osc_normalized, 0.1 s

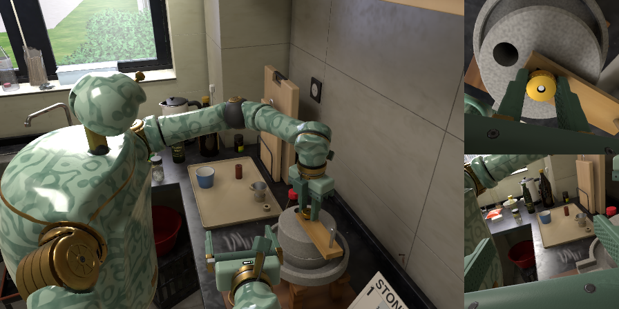R 388 -122 363, -15 99 -7, 99 15 -1, 110. L 565 66 269, 2 0 -100, 59 -81 1, 30. Base. Camera 400 -669 863, -3 87 -49, 100 2 -3

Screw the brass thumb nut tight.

[0.000, 0.000, 0.000, 0.000, 0.000, 0.000, -1.00, -0.002, 0.003, 0.006, 0.005, -0.007, -0.355, 1.00, 0.000, 0.000, 0.000]
